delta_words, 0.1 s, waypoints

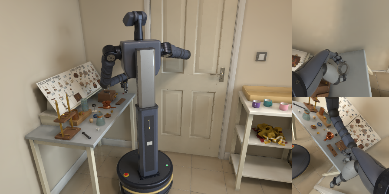R -42 493 1907, 0 100 0, -99 0 -12, 96, tips 15 -12 123, 21 106 124, 4 106 125, -13 107 122, -28 104 102. L -233 718 2055, 0 100 0, 27 0 -96, 38, tips 15 -18 124, 24 -72 125, 6 -71 125, -10 -41 57, -22 -41 52. Base. Camera 1541, -1 36 93, 100 3 0

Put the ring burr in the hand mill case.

R right 0 tipaway 0i500500500 L left 22 up 34 away 14 cw 8 close 14t501483497i499509498m500509497r501501501l500500499 B500500500
